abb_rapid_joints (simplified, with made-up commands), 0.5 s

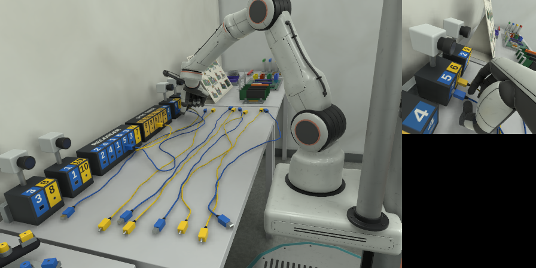R joints 28 22 102 -69 36 105, 647 -399 32, 37 -8 -93, 0 -100 8, 8, tips 24 46 154, 25 87 157, 9 63 98, -14 57 86, -31 56 78. Torso joints 344. Base. Camera 86 826 429, 35 -87 -36, -94 -34 -8
MoveAbsJ [27.7,21.6,101.7,-68.8,36.0,105.3], v10, fine, tool0;
g_MoveTo 8.0;
Set_thumb [23.9,45.8,154.2];
Set_index [25.2,87.1,157.1];
Set_middle [9.3,63.0,97.7];
Set_ring [-13.8,57.0,86.0];
Set_little [-30.6,55.8,77.5];
Set_torso [344.2];
Set_base [0.0,0.0,0.0];

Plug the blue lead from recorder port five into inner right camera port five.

MoveAbsJ [27.7,21.7,101.7,-68.8,36.1,105.2], v10, fine, tool0;
g_MoveTo 0.0;
Set_thumb [24.3,50.9,154.2];
Set_index [25.8,80.2,156.3];
Set_middle [8.3,61.9,105.9];
Set_ring [-13.8,57.5,93.5];
Set_little [-30.4,55.3,84.5];
Set_base [-0.1,0.0,0.0];
